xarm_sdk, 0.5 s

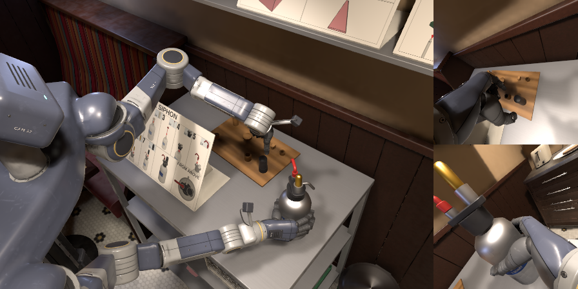R 550 203 973, 50 81 -30, 85 -52 2, 90, tips 16 -10 123, 22 95 125, 5 95 126, -12 95 122, -26 90 109. L 487 419 1051, 2 -1 -100, -9 -100 1, 39, tips 15 -9 124, 15 -84 126, 6 -43 74, -10 -40 66, -22 -39 59. Base. Camera 401 -404 1902, -7 70 -71, 99 -2 -11
right.set_servo_cartesian([550.5, 203.3, 972.9, 177.1, -72.5, 61.1])
right.set_gripper_position(794)
right.move_thumb(16.2, -10.1, 123.3)
right.move_index(22.0, 94.6, 125.2)
right.move_middle(4.9, 94.6, 126.1)
right.move_ring(-11.9, 95.1, 122.2)
right.move_little(-26.2, 90.4, 108.7)
left.set_servo_cartesian([487.0, 418.5, 1051.2, 179.4, -1.1, -5.0])
left.set_gripper_position(347)
left.move_thumb(15.3, -9.4, 124.2)
left.move_index(14.9, -83.6, 125.8)
left.move_middle(6.5, -43.4, 73.9)
left.move_ring(-10.1, -40.4, 66.2)
left.move_little(-21.6, -39.4, 59.4)
base.move(0.0, 0.0, 0.0)

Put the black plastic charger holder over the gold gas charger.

right.set_servo_cartesian([548.9, 203.9, 964.6, 179.7, -72.0, 58.9])
right.set_gripper_position(664)
right.move_thumb(12.0, 33.9, 125.3)
right.move_index(21.0, 69.8, 125.2)
right.move_middle(4.5, 74.1, 124.4)
right.move_ring(-11.9, 87.1, 123.2)
right.move_little(-25.8, 88.1, 109.9)
left.set_servo_cartesian([479.5, 448.3, 1012.8, 179.9, -0.4, 0.1])
left.move_thumb(15.3, -9.5, 124.2)
left.move_index(15.1, -83.1, 125.7)
left.move_middle(6.1, -43.5, 73.6)
left.move_ring(-10.1, -40.4, 65.4)
left.move_little(-20.8, -39.4, 59.1)
base.move(0.1, 0.0, 0.0)
